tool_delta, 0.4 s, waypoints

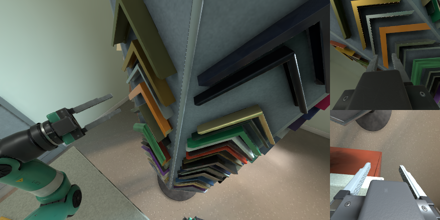R 138 897 -20, 0 100 0, 83 0 -56, 80. L -154 249 253, 76 0 65, 46 70 -54, 37. Base. Camera 1878, 0 73 68, 100 0 0

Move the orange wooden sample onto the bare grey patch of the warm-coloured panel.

R500500500500500500500 L512497586500499501500
